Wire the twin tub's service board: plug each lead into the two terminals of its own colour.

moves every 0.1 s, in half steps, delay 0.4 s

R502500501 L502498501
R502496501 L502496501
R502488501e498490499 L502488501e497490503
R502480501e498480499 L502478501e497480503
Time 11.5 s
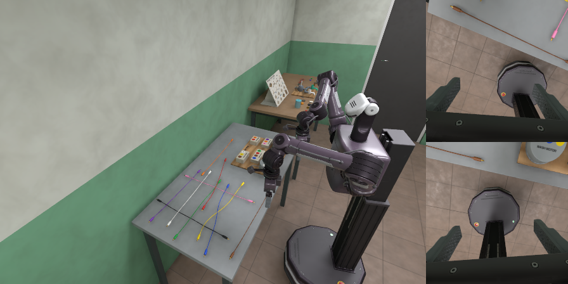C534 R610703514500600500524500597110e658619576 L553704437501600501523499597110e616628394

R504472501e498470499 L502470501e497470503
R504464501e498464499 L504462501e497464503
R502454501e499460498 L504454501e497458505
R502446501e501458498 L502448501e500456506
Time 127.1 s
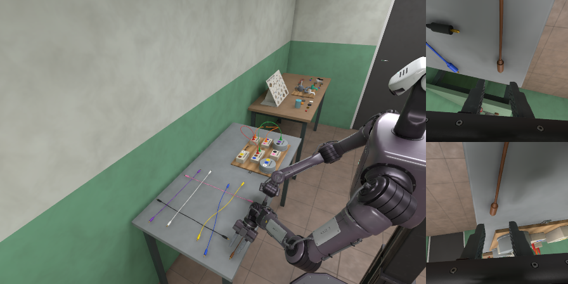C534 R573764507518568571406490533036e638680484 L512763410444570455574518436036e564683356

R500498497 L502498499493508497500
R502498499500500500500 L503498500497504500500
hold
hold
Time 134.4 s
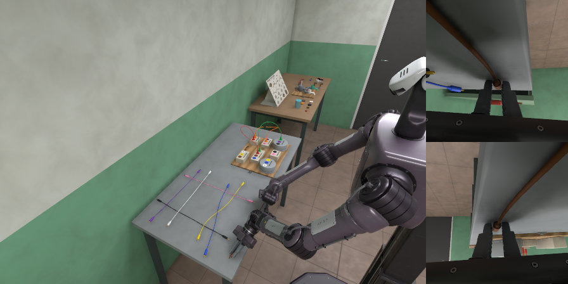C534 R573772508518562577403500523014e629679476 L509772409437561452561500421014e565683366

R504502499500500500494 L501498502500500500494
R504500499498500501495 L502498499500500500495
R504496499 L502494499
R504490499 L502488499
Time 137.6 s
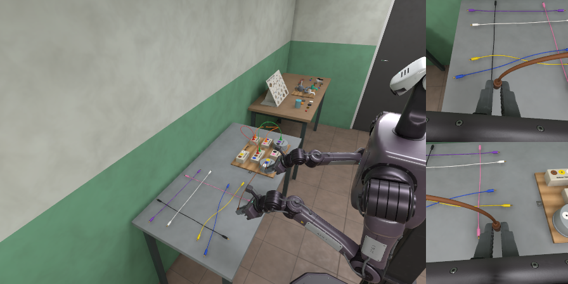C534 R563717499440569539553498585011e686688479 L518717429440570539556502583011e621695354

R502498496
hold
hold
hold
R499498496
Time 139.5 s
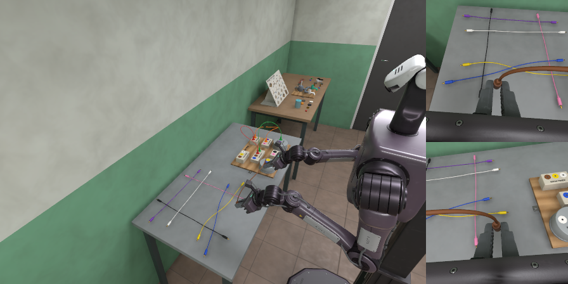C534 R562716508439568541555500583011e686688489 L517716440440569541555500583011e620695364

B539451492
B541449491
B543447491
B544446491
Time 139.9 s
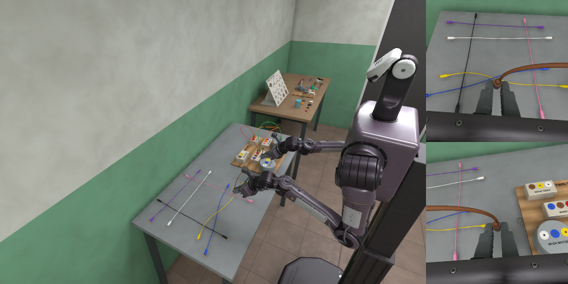C534 R562716530440568542557500582011e685688509 L516716463440569542557500582011e617695386

B544445491
B543446491
B543446492
B543447492
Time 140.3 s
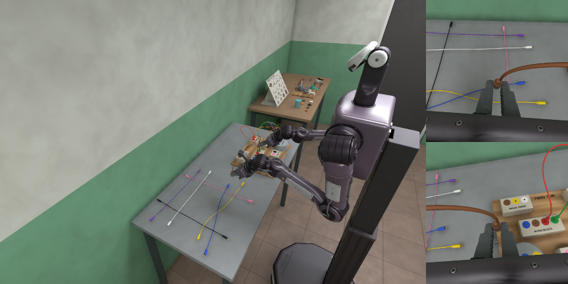C534 R563716566441568543559500581011e686687544 L515716500441569543559500581011e614695423

B541449492
B539452492
B537454492
B534458493
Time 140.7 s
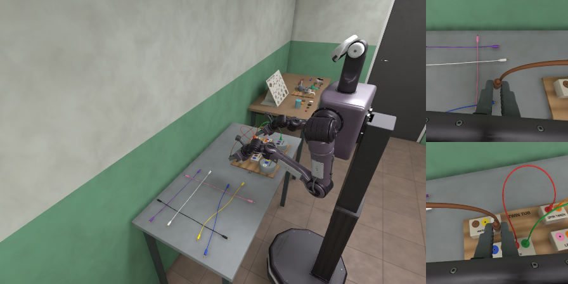C534 R565716599442568545561500579011e687687574 L516716534443569545561500579011e612695455

B530463494
B526467495
B523472495
B519477496
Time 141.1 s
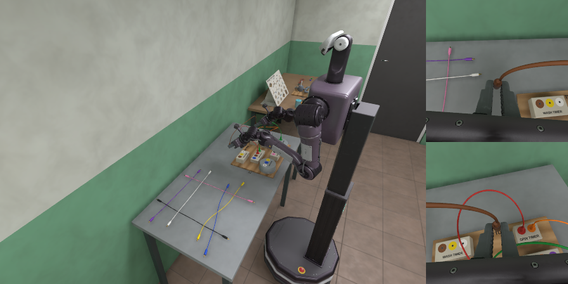C534 R568716628443568546563500577011e689687599 L516716565444569546563500577011e611695482

B514483497
B509488499
B505494499
hold
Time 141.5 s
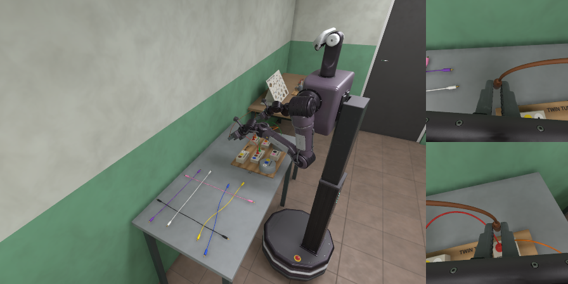C534 R570716647444568547564500576011e690687615 L518716585444569547565500576011e611695498

hold
hold
hold
hold
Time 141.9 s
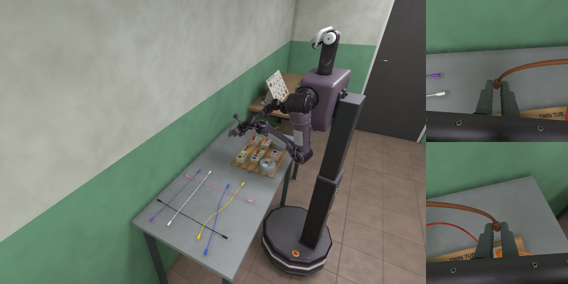C534 R570716653444568547565500576011e691687619 L518716591445569547565500576011e611695503

hold
hold
hold
hold
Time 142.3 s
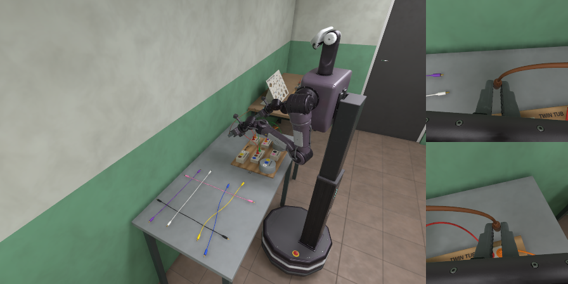C534 R570716653444568547565500576011e691687619 L518716590445569547565500576011e610695503

hold
R500498494 L504498496
R496494471496496496500 L527498491499498499500
R491488443493490490500 L556500484497496497500
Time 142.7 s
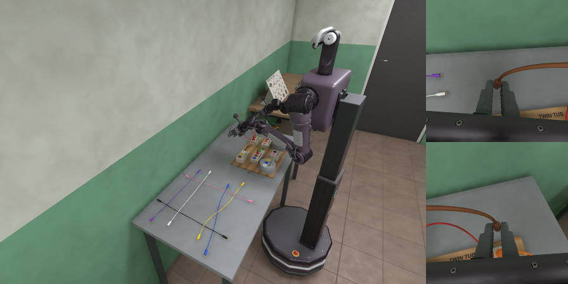C534 R570716653444568547565500576011e691687619 L518716591445569547565500576011e610695503

R486484413488486484500 L585502477497492494500
R484482396487482480500 L600506474496490493500e520492471
R485484406488484481500 L582526480493490493500
R488490430491488487500 L553548493492488491500
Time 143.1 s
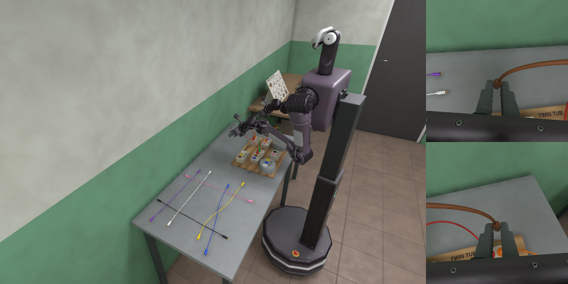C534 R570716649445570545563500578011e689688618 L522716590445569546564500577011e611695499

R493494463 L512568508492488488500
R498498489497498497500 L484578515493490490500
L480582513496492493500
L487582506497496497500
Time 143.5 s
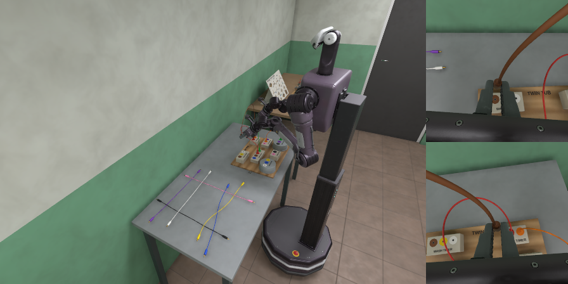C534 R567712629450581532554499584011e680692612 L540720585445574540559500581011e616693495

L496574498
L502562496
L503542497501500499500
L501524499
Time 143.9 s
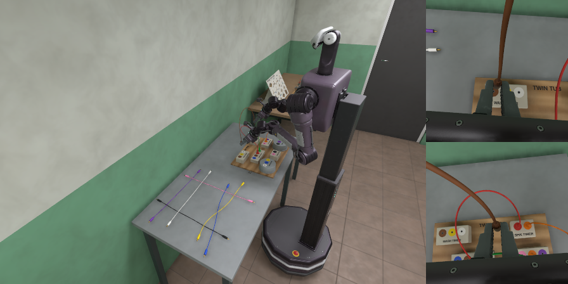C534 R566712627452583529552500585011e679693611 L538735588447579533553500585011e615694500

hold
hold
L500498497
hold
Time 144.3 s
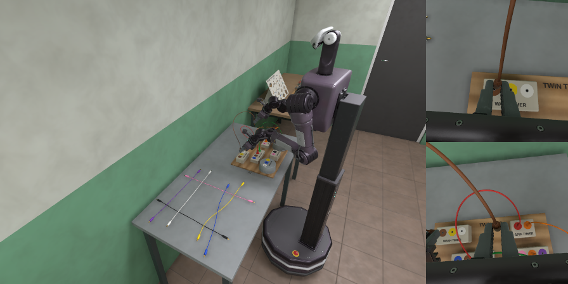C534 R566712626452582530552500585011e679693611 L537749588448579532552500585011e616694500

hold
hold
hold
L500502497
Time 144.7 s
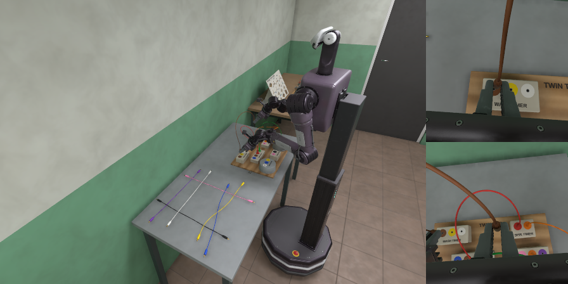C534 R566712627452582530552500585011e679693611 L537750589448579532552500585011e616694500

L500508497
L499514496500498503500
L499518496
L500520497
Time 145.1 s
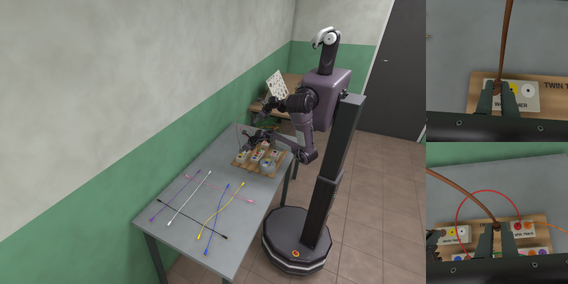C534 R566712627452582530552500585011e679693611 L537750589448579532552500585011e616694500

L501520499
L501514499
L501510499
hold
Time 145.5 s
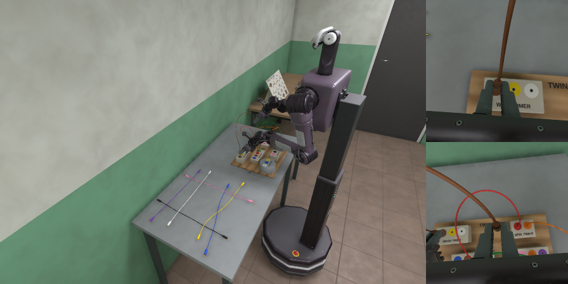C534 R566712627452582530552500585011e679693611 L537754588447579531552501586011e616694501

hold
hold
L500506497
L502512496
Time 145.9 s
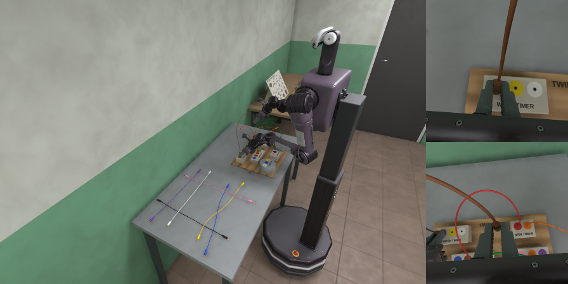C534 R566712627452582530552500585011e679693611 L537757588447578532552501586011e616694501

L503518497499500499500
L503522497
L503524497497500497500
L503522497496502496500
L503522497
